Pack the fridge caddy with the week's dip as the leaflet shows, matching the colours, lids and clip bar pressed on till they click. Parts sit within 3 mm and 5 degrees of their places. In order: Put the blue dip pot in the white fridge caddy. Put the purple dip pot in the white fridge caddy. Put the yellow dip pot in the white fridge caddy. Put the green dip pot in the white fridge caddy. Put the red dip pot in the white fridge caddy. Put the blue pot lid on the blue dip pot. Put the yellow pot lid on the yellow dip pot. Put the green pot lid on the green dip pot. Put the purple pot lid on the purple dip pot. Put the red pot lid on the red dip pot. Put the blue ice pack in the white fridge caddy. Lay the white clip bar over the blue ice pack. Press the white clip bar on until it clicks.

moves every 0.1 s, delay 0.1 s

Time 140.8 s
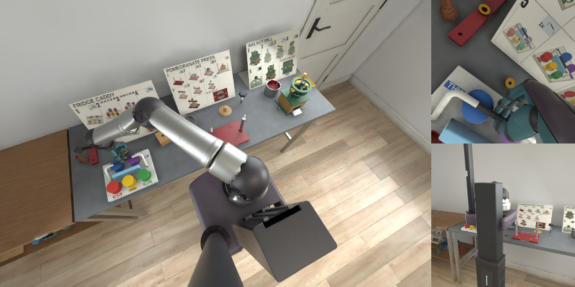C564 R371706325520587454464550579007t515533624i524555625m507555625r490540561l480539555e450602324

hold
hold
R502496499504501502500r499501498l500501499
R502493498509502504500e497480489
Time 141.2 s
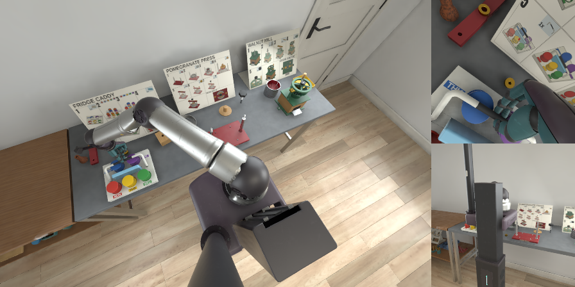C564 R371706325520587454464550579007t516533625i524555625m507555625r491541558l479539553e450602324

R504490494515502506500e494468480
R505488489518501508500r500501499l500501499e492462471
R507488486520500509500e491461462
R508488485521500509500
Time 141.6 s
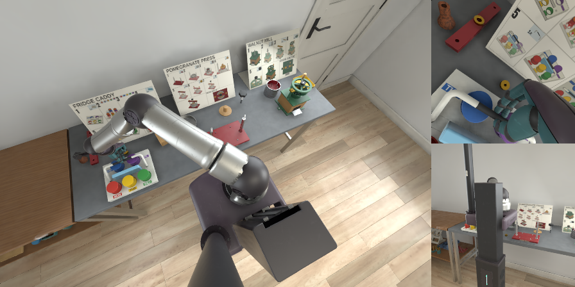C564 R372704324514593467464536586007t516533624i524555625m507555625r490542557l478541552e449592319

R509490485520500509500
R508491485519500509500
R507493486517500508500
R506494488515500507500
